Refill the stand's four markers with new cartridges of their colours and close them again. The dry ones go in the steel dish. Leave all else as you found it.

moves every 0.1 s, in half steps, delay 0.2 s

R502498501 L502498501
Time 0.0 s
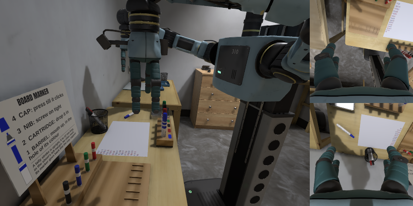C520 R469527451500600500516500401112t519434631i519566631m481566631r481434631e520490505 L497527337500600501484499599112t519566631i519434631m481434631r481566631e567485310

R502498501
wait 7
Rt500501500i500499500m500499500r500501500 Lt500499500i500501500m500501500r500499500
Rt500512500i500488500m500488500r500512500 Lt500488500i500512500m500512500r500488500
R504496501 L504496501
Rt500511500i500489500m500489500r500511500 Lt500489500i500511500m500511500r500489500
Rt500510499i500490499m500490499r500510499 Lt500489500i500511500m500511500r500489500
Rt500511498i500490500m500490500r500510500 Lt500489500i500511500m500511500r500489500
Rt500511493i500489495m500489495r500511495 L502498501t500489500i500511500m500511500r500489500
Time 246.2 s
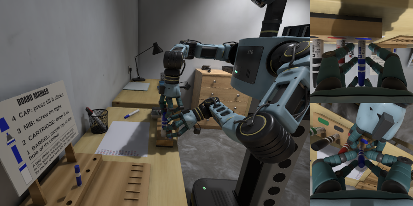C520 R520567408500600500546500411016t519484609i519516609m481514630r481485629e546503479 L519586406414550494507500400030t519523631i519477631m481486629r481516630e570548334

R491498512500416500500
R486498514500388500500
R482498512500366500500
R479498509499356502500
R479498504499354502500
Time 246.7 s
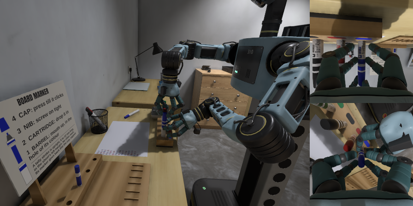C520 R518567410501600500591500458016t519484609i519516609m481514630r481485629e546504481 L519586406414550494507500400030t519523631i519477631m481486629r481516630e570548334

R478498500499352502500
R479498494499352502500
R480498490499352502500
R483498484499352502500
R486498481499352502500
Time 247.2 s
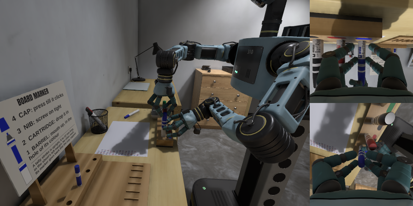C520 R513567410501600500582499557016t519484609i519516609m481514630r481485629e546505478 L519586406414550494507500400030t519523631i519477631m481486629r481516630e570548334

R491498479499352502500
R496498477499354502500
R503498477499354502500
R507500477500354500500
R513498479500352500500
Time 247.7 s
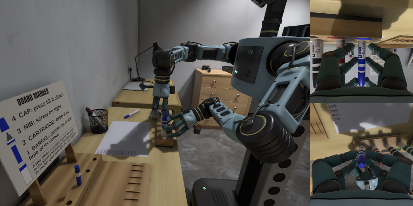C520 R511567405500600500492500600016t519484609i519516609m481514630r481486629e547506472 L519586406414550494507500400030t519523631i519477631m481486629r481516630e570548334

R516498481500352500500
R519498484497352501500
R522498489498354499500
R526498493500354500500
R527498498500354500500
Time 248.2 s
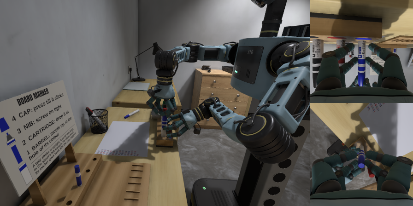C520 R513567401500600501410500544016t519484609i519516609m481514630r481486629e548506469 L519586406414550494507500400030t519523631i519477631m481486629r481516630e570548334

R528498505500352500500
R527498509500352500500
R525498514500352500500
R521500517500360500500
R514500514501400498500
